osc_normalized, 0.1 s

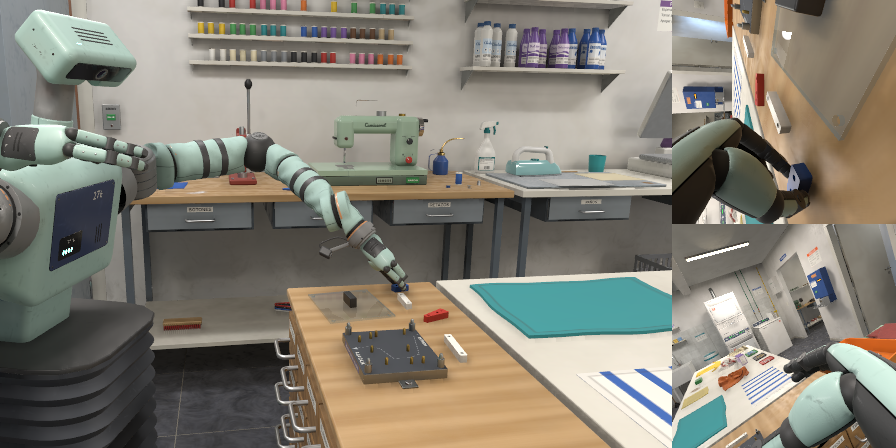R 350 -308 331, 54 78 -30, 84 -54 10, 81, tips 13 -10 103, 18 89 104, 3 90 105. L 665 259 14, 50 35 -79, -58 82 0, 8, tips 13 -24 104, 13 -52 105, 5 -37 61. Base. Camera 701 -960 411, -14 97 -22, 99 14 2

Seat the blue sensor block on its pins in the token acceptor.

[0.000, 0.000, 0.000, 0.000, 0.000, 0.000, -1.00, 0.000, 0.000, 0.000, 0.000, 0.000, 0.000, 0.000, 0.000, 0.000, 0.000, 0.000, 0.000, 0.000, 0.000, 0.000, 0.88, 0.000, 0.000, 0.000, 0.000, 0.000, 0.000, 0.000, 0.000, 0.000, 0.000, 0.000, 0.000]
